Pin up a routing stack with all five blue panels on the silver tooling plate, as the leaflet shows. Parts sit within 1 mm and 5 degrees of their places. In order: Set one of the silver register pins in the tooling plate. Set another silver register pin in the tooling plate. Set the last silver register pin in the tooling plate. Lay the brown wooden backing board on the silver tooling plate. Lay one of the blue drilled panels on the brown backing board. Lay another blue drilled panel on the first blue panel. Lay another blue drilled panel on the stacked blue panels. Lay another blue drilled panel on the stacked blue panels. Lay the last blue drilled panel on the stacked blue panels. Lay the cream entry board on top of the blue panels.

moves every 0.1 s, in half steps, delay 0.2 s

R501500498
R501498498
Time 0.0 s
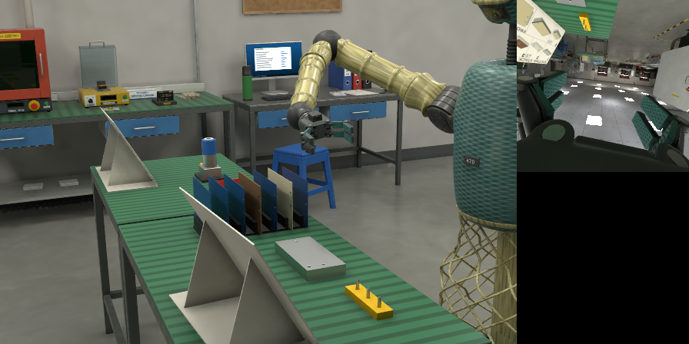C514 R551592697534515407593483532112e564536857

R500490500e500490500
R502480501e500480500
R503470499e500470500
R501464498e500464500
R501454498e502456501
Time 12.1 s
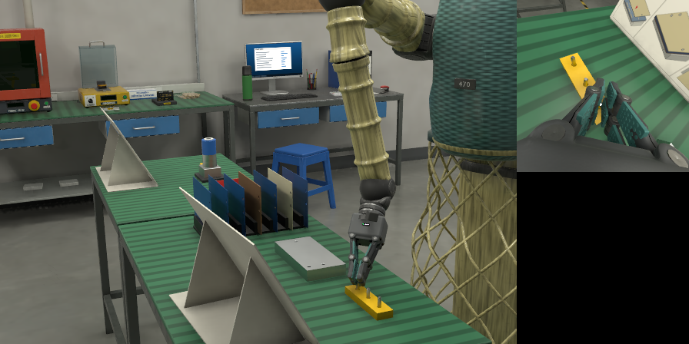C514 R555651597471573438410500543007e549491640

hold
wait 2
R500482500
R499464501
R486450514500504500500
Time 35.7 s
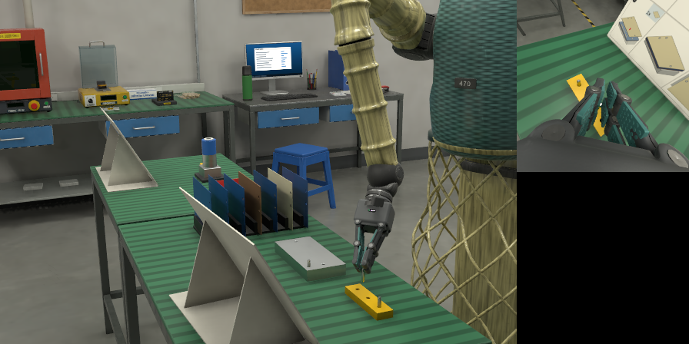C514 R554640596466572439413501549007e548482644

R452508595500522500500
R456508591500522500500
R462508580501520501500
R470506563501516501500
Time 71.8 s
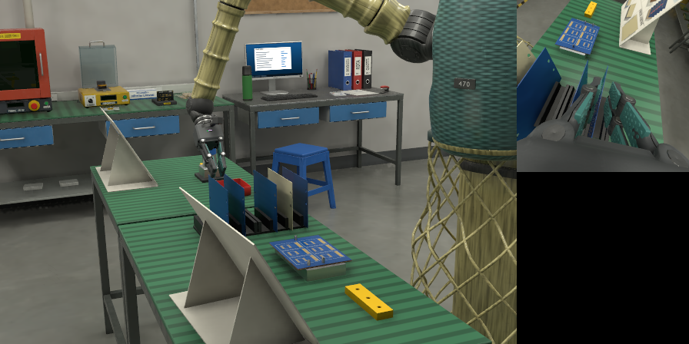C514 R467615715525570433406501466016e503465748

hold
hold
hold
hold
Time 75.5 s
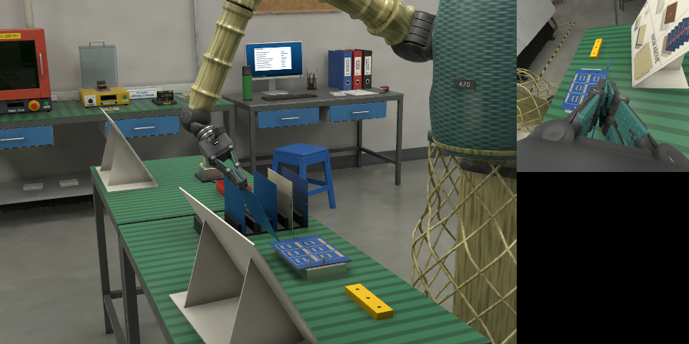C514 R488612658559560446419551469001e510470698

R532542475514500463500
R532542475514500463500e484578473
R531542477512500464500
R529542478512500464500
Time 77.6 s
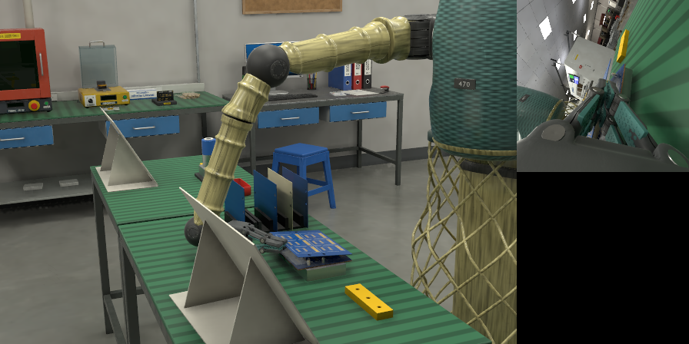C514 R510648642591503458495600496001e506537682

hold
R500504500
R499508501
R499510501501498499500
R500510500
R501510499
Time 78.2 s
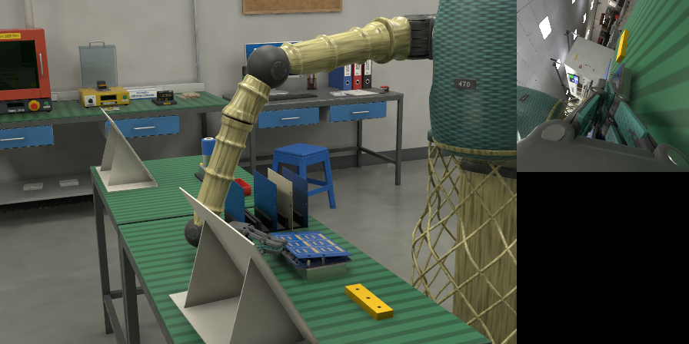C514 R510649642591503458495600496001e506539682

R501508499
hold
hold
R501500501
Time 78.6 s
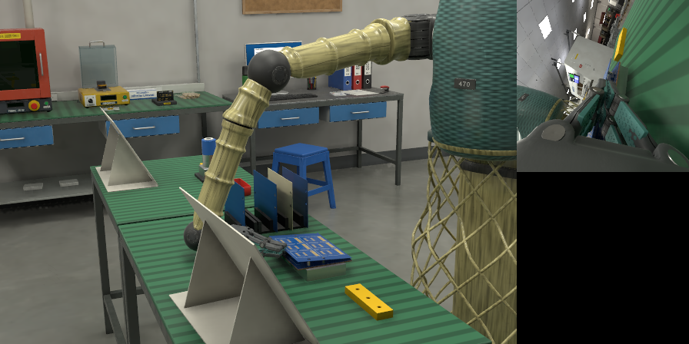C514 R510652642591503459495600496001e507542682

hold
hold
hold
R501498499500500500509
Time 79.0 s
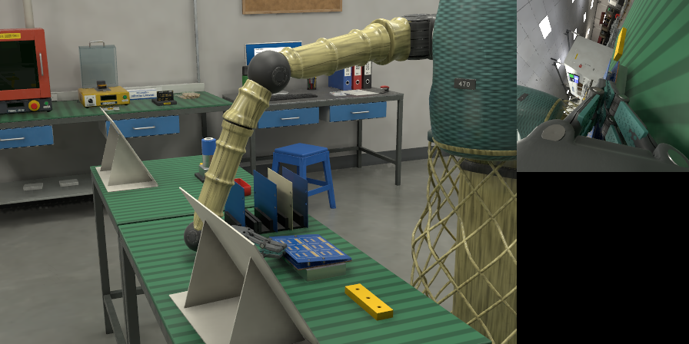C514 R510652642591503459495600496001e507542682

hold
hold
hold
hold
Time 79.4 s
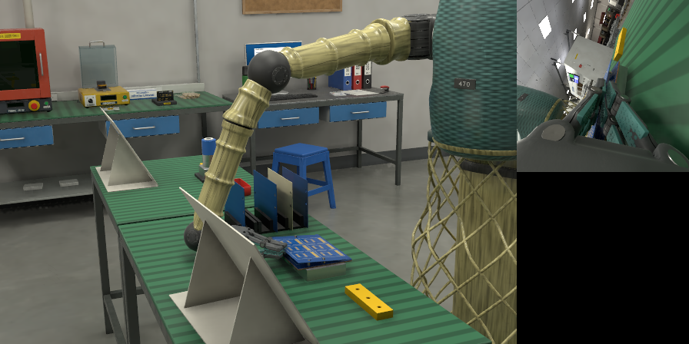C514 R510652642591503459495600496005e507541682

hold
R491500497
R483500495
R473498499499500504500
R465490508497500509500
R465468525495502517500
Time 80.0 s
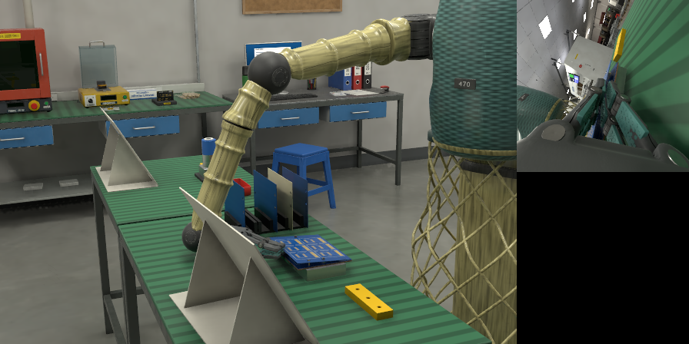C514 R507652641591503459495600496005e506543682

R474442539490502527500e480400517
R484422545488500533500
R491414550488500536500
R494414550488500536500e498356525
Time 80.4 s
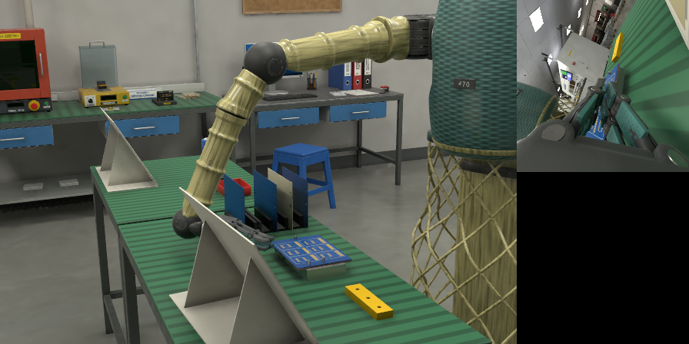C514 R501645646590512457483598492005e504532685

R494414550489500534500e503360534
R491422555489498534500
R488430558488498536504
R487442560486500534500
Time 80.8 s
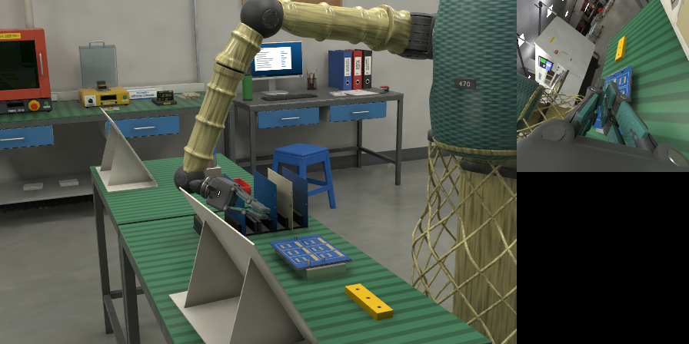C514 R499625658582533454455588483005e503495692

R485452564488500533500
R483464570489498534500e508424555
R480474572489498534500
R478484577489500534500
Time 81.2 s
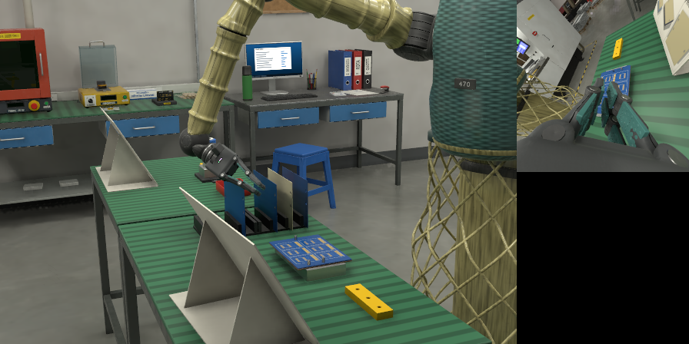C514 R495614671571548449434571475008e505475703

R477492578488500536504
R476498580488500536500e498464576
R473504582489500534505e496472585
R473508585489500534500e494478589
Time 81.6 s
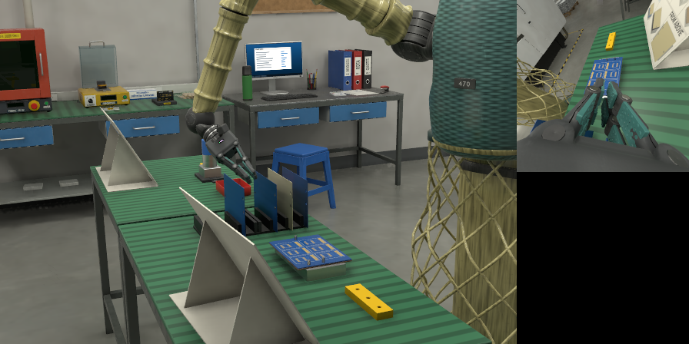C514 R490611688557560444418549470011e505466718

R474508584489500534500e497482592
R474508581489500534500e499486596
R476508577491500533503e500492595
R478506565490500527500e503494583
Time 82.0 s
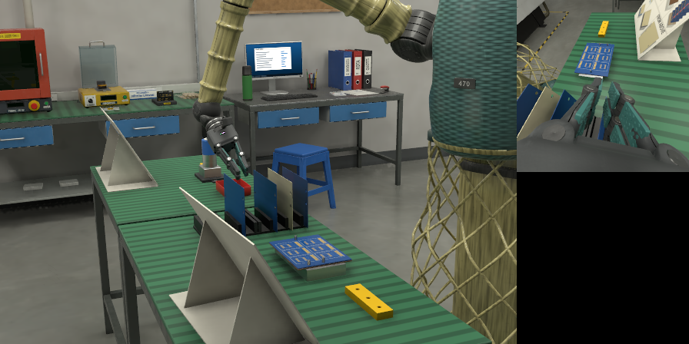C514 R484613706540567437409524467014e504462739

R485504550493500521500e504498568
R491504533497500514500
R495500520497502509500
hold
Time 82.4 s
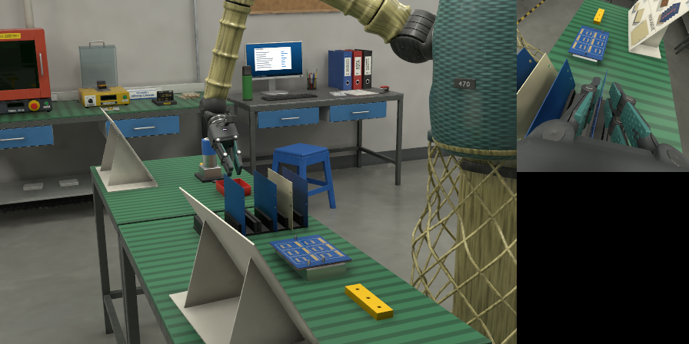C514 R479614719527569433406504466017e505461754

R501498501
hold
hold
hold
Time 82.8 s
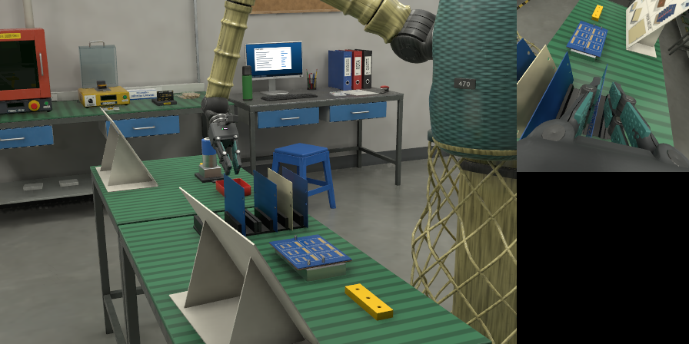C514 R479614721525569432406501467017e505461756

R503506494501498501500
R504516490
R505524489
R506528491
R504522496
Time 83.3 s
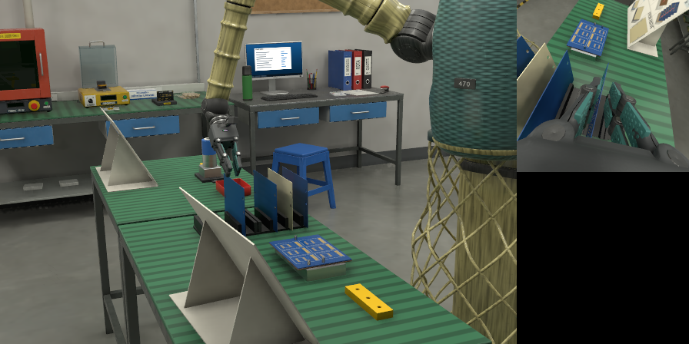C514 R479617719525569433406501466017e504464755

R503514497
hold
hold
R501498499500500500483
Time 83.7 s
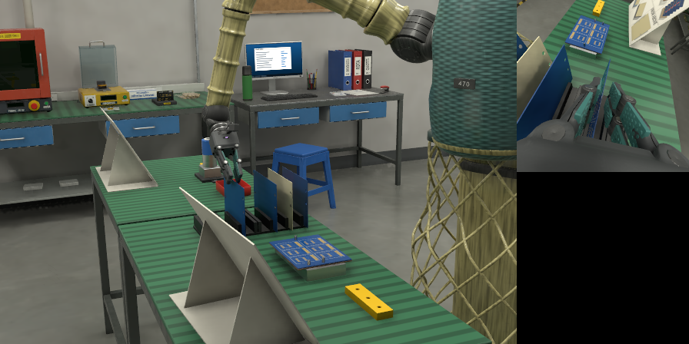C514 R480621718525569433406501466017e502467755

hold
hold
hold
hold
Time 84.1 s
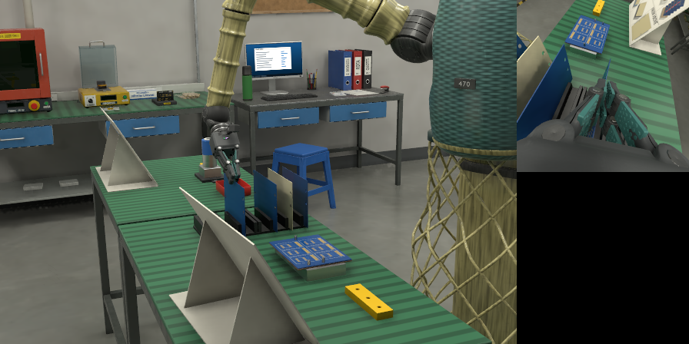C514 R480621718525569432406501466001e502467755

hold
R501482499e507486504
R500462500
R500436500501498499500
R503418491501498496500e533438468
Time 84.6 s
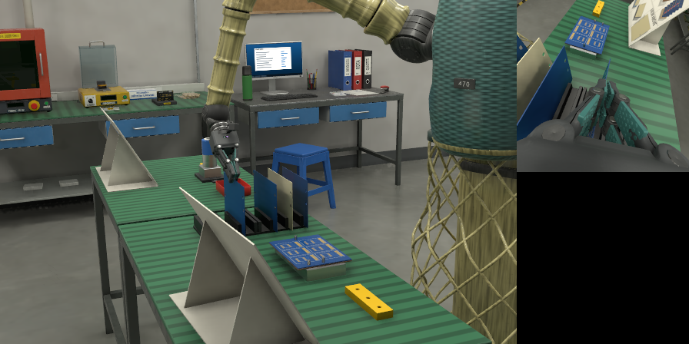C514 R479618718525569433406501466001e504464755

R507418467504498487500e533442446
R513432440507498479500e523460419
R516462412511498472500e510488398
R517488397512498467500e498514393
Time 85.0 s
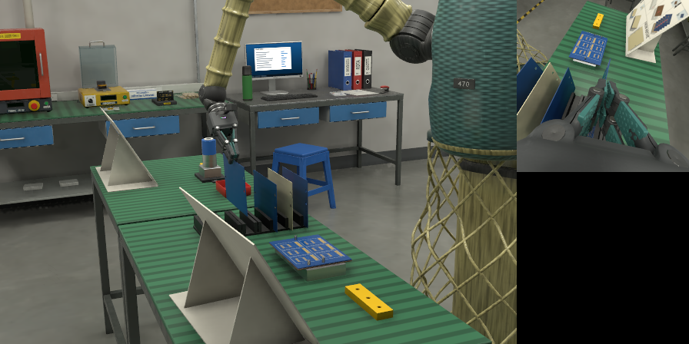C514 R481602712532569435407510465001e510452743

R518502392511500463500e496530393
R520502394511502463500e497534400
R521500392512500464500e499536407
R522500391512500464500e500540414
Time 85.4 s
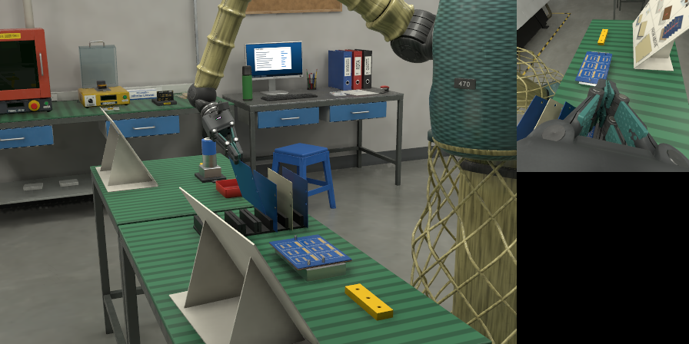C514 R485601690550564442414538467001e510456720

R524506395512502464500e499548421
R524516403512502464500e495556431
R527534423512500464500
R532554442509500465500
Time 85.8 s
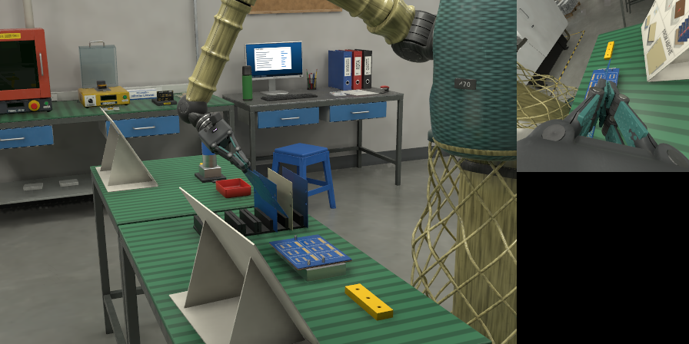C514 R489601670564556448425560471001e511463706

R535566453509502465500
R535572458512502464500
R536574460512502464500e481606468
R538574458512500464500e485608472
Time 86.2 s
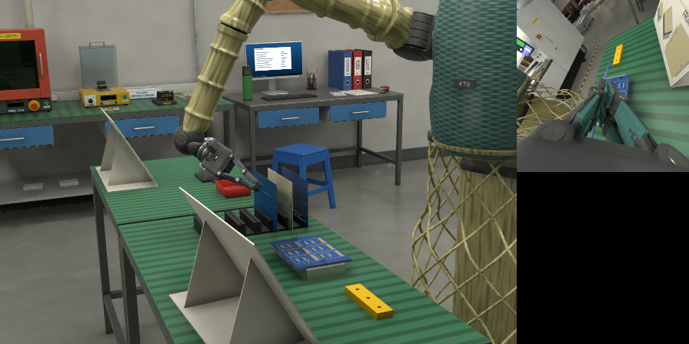C514 R496613657578541452444580477001e507481693

R538572461512500464500
R536572463514502466500
R531570466512502467500
R526566470509502470500
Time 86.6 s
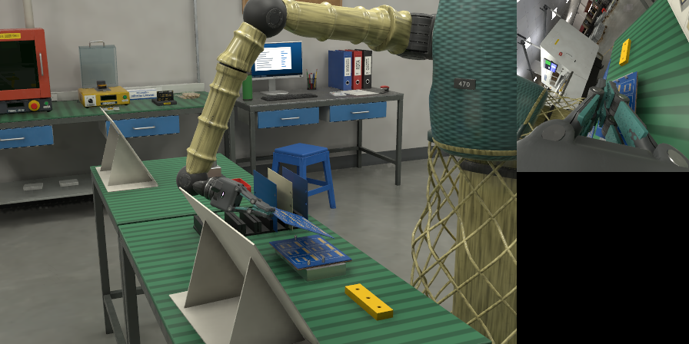C514 R504629649587523456468594486001e505505685

R521560478508502474500
R517554486508502480500e501582501
R511538491505502486500
R506522494504502490500
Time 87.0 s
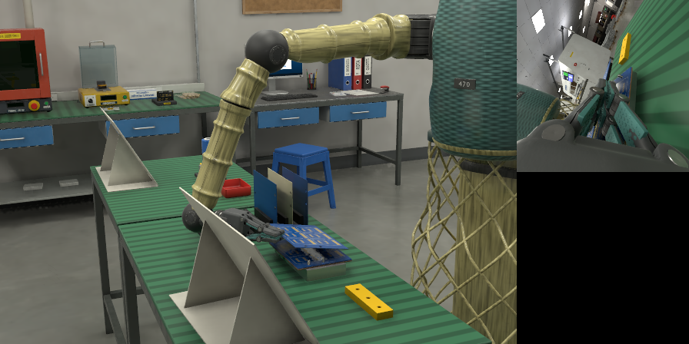C514 R509645643590507457490599494001e506532682

R503510497
hold
hold
hold
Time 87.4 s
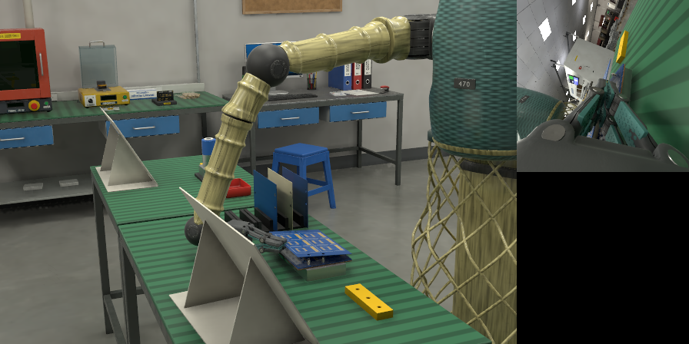C514 R510648642590503457495600496001e506537682

hold
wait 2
R500506500
R500512500
R500514500
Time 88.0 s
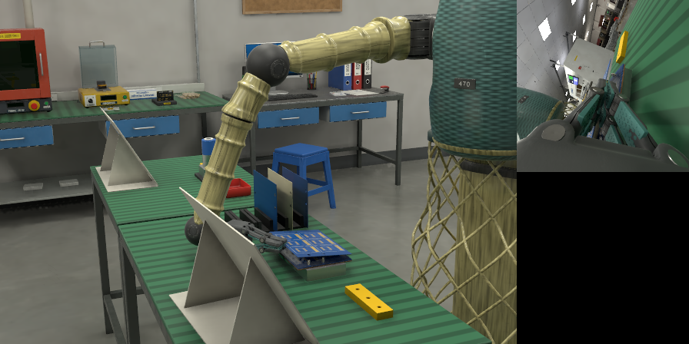C514 R510648642590504457494600496001e506537682

R500512500
hold
hold
hold
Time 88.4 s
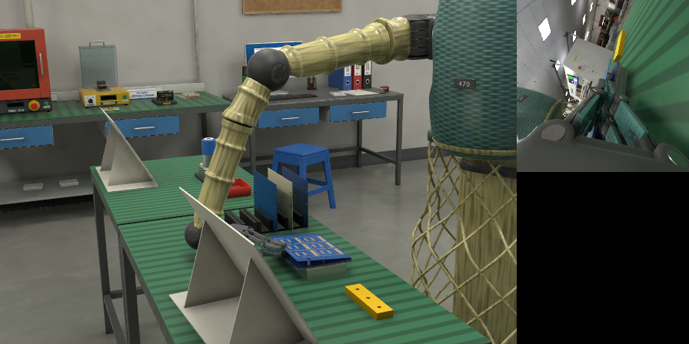C514 R509651642590503457495600496001e506540682

R501500499500498500509
hold
hold
R501498501
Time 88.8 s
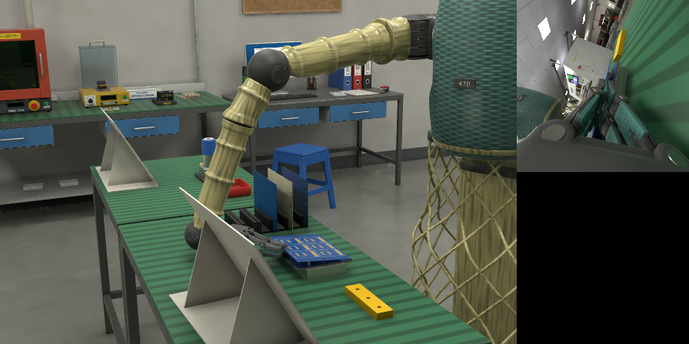C514 R509651642590503458494600496005e506541682

hold
hold
hold
hold
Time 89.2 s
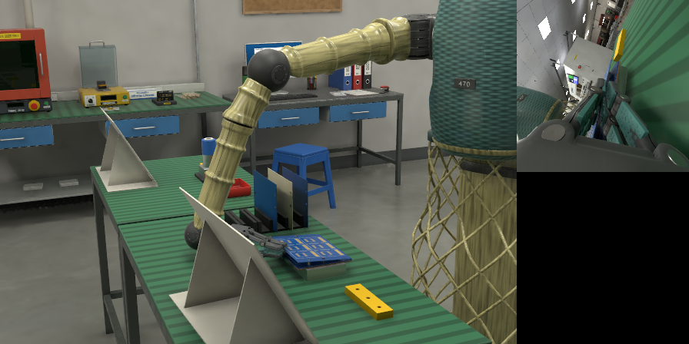C514 R509651642590503457494600496005e506541682

hold
R491500497
R483500495
R472498498499500501500
R466492506497502506500
R471468524495502517500
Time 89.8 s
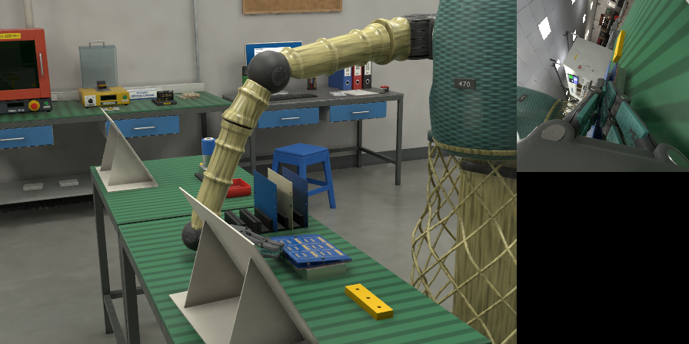C514 R506651642590504458494600496005e506542683

R482444541490500527500e482398516
R494424550488500533500
R504414554488500536500
R509410554488500536500
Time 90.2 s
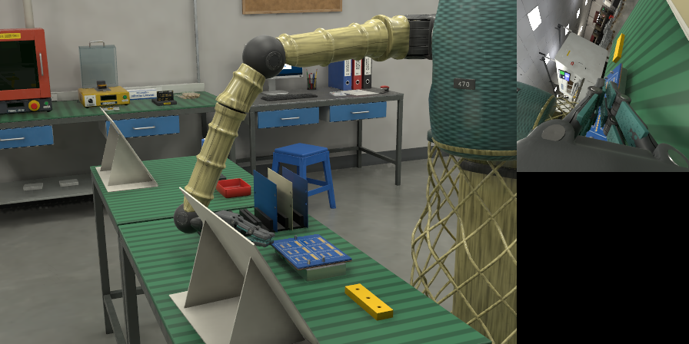C514 R501641649588516456477597490005e503524686

R508414555488500536500e506356531
R508422558488498536500e510366538
R507430562489498534503
R507442568489498534500
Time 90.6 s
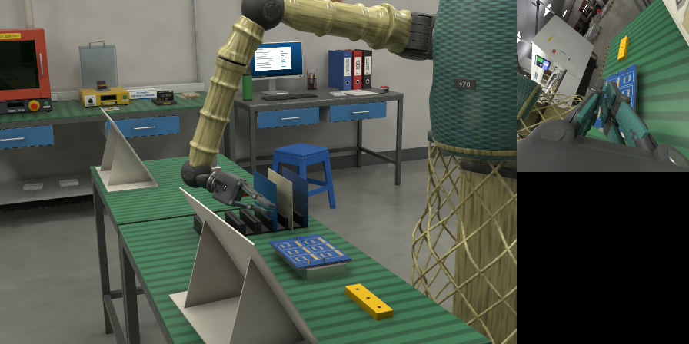C514 R503623661581534452452586481005e504493692

R505452572488498536504
R504462576488500536500
R501472579488500533500e507430571
R501484585489498534500
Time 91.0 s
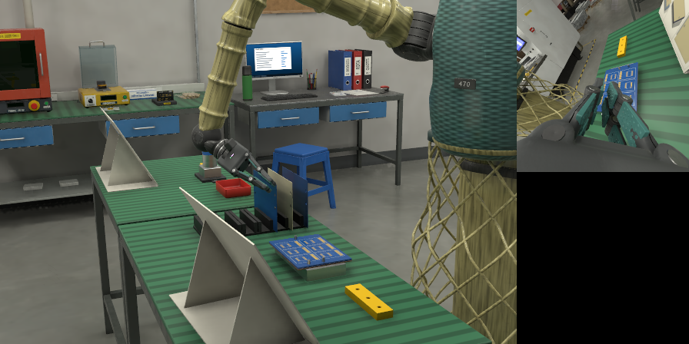C514 R504613676569549447432568474009e507472703

R500492589488498536503
R498500591488500536500
R500506592489500534500e496472596
R500508595489500534500
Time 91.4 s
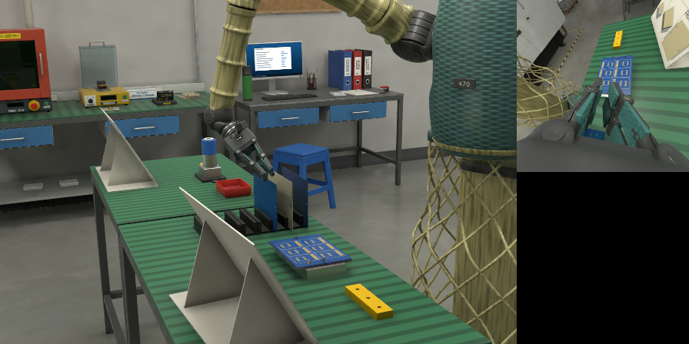C514 R503611695555560442417546469012e507462721

R500508595489500534504
R498508591489500534500
R498508585489500531500e506492609
R500506572492500526500e507496599
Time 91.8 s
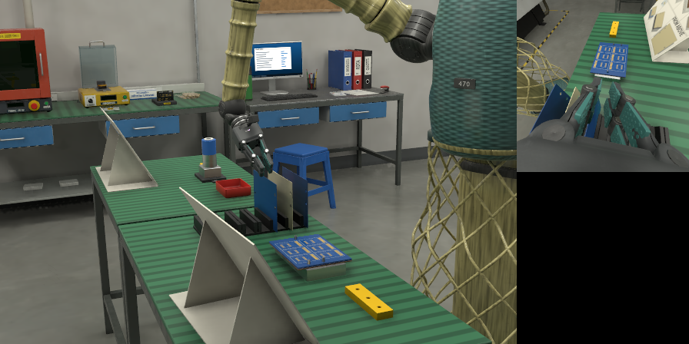C514 R503613715538567435408520467016e507457744

R501504559493500521500
R499504538496498516500
R500502520497500509500
R502500507500500503500
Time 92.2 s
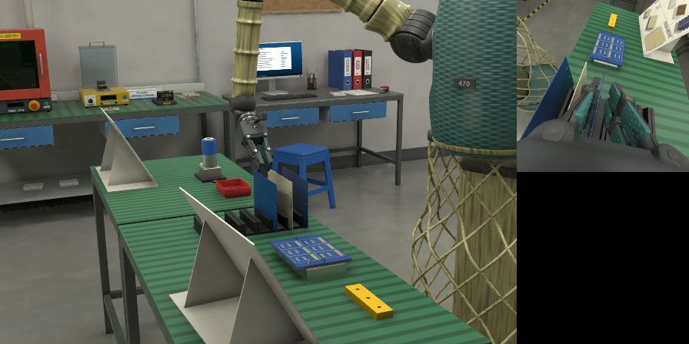C514 R502614728527568431406502466016e508457762

R501498501501500501500
R500498500
hold
hold
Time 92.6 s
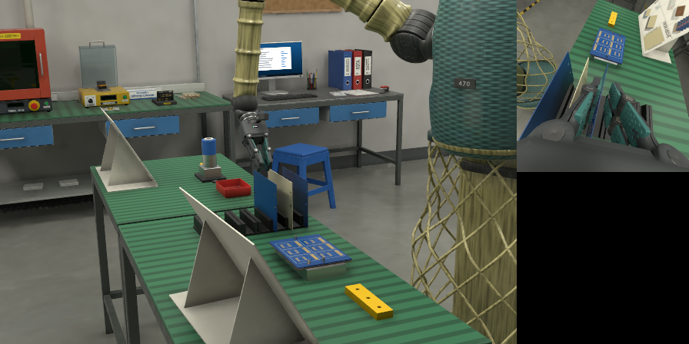C514 R502614729525568431406501466016e508457763

R501500499
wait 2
R504506493
R505514486
R505522486
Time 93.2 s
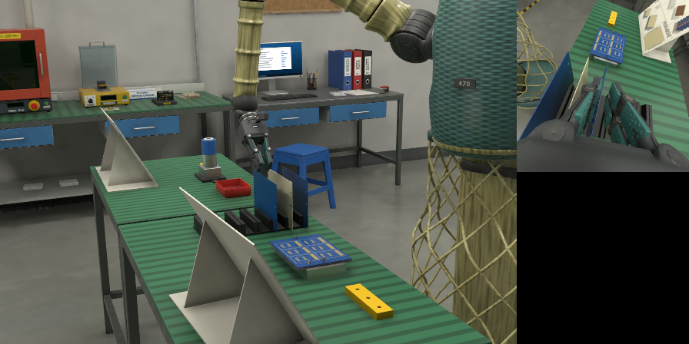C514 R502615729525568431406501466016e508457763

R504526490
R504522493
R503514497e496516518
R501506499499500501500e499508516
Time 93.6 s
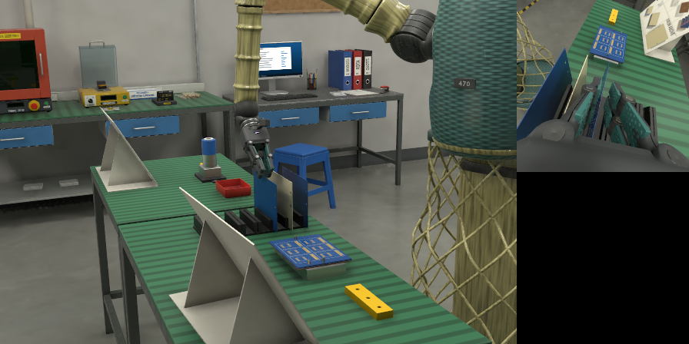C514 R503620727526568431406501466016e506462764

hold
hold
R501500499500500500484
hold
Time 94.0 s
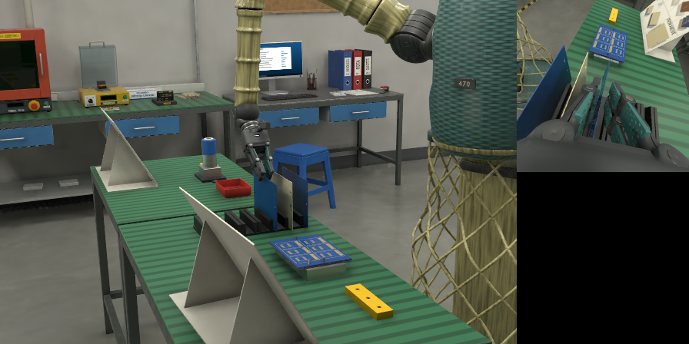C514 R503621726525568431406500466016e505463766

hold
hold
hold
hold
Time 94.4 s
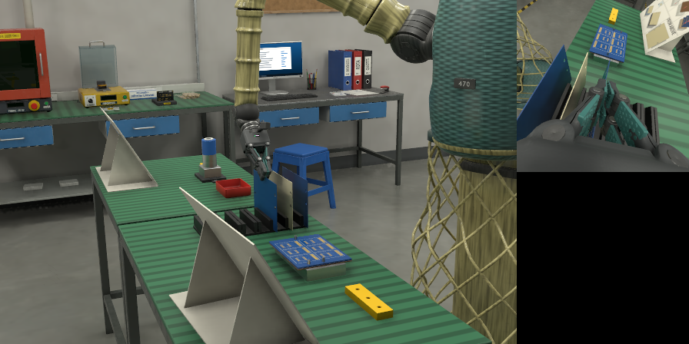C514 R503621726525568431406500466001e505463766

R501480499501500499500
R501460499
R500434497501498499500e529444467
R503422489503498494500e535434456
R508436452504498487500
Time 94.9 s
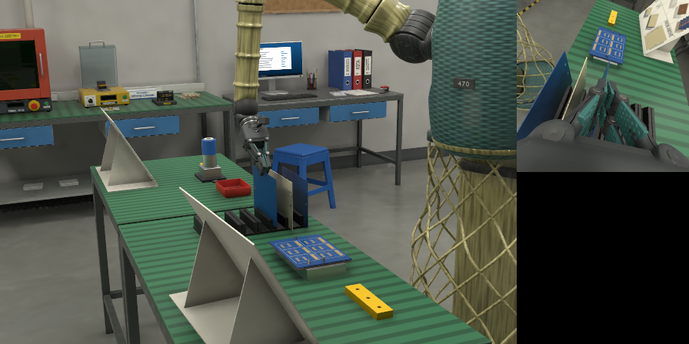C514 R503614727526568432406501466001e509456762

R511466414505498480500
R511488391508498477500e497500400
R510498387510500476500e499506401
R513500390507502476500
